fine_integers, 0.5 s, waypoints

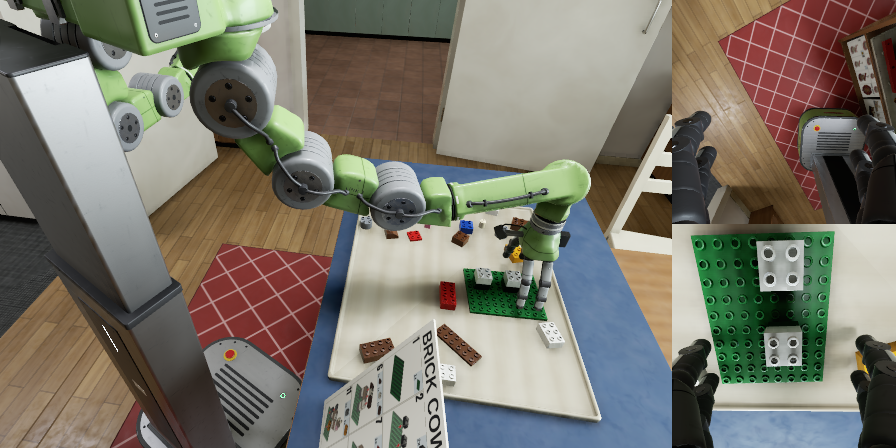R 440 -629 911, 0 0 -100, 87 49 0, 126, tips 18 -74 147, 18 73 147, -18 73 147, -18 -73 147. L 490 358 997, 0 0 -100, 0 -100 0, 126, tips 18 74 147, 18 -74 147, -18 -74 147, -18 74 147. Base. Camera -299 -654 1580, 62 44 -65, 59 -81 1
43950,-62863,91148,15871,27065,23,12610,1830,-7381,14682,1842,7322,14720,-1842,7332,14670,-1842,-7322,14717,48987,35772,99723,-31403,3,28,12610,1842,7401,14657,1842,-7407,14654,-1842,-7407,14654,-1842,7408,14653,0,0,0

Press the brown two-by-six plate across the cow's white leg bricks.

42448,-62596,93102,16691,26571,25,9815,1832,-5621,14622,1842,5608,14636,-1842,5432,14593,-1842,-5619,14639,48997,35756,99712,-31411,3,12,12610,1842,7401,14657,1842,-7407,14654,-1842,-7407,14654,-1842,7408,14653,1,13,3
